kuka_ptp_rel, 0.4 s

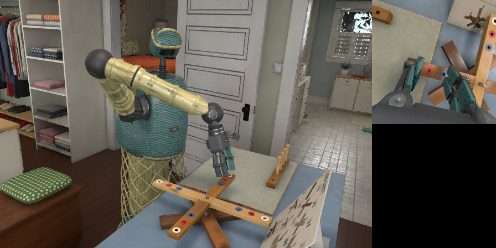R joints 133 32 46 105 -67 -51 30, 768 -110 142, 30 14 -94, 45 -89 1, 56. Torso joints 532. Base. Camera 1556 -834 669, -79 53 -31, 54 84 5

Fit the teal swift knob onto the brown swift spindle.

PTP_REL {A1 3.38, A2 -4.82, A3 0.25, A4 8.27, A5 -1.93, A6 3.66, A7 11.86}
